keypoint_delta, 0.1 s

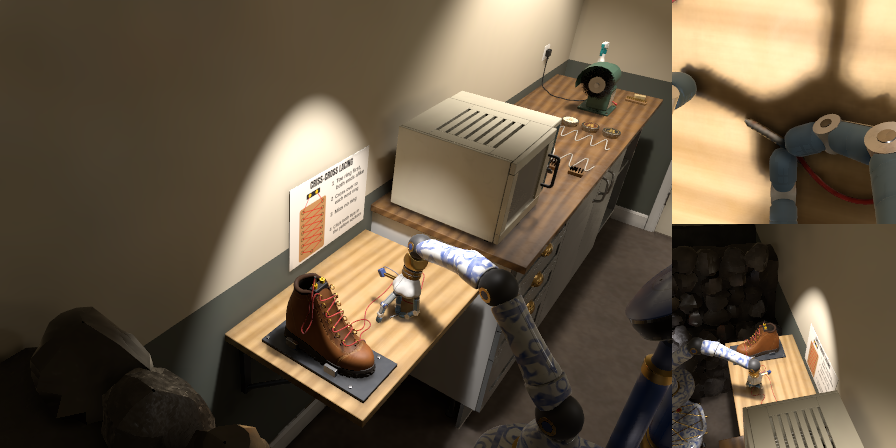R 252 1237 1400, -17 98 -10, 85 20 48, 45, tips 0 -71 147, 9 5 133, -9 5 133. Base. Camera 2038, 3 54 84, 100 -5 0

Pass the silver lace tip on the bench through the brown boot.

R500501500503501502495499498t500503500i499500500m501500500 B500500500
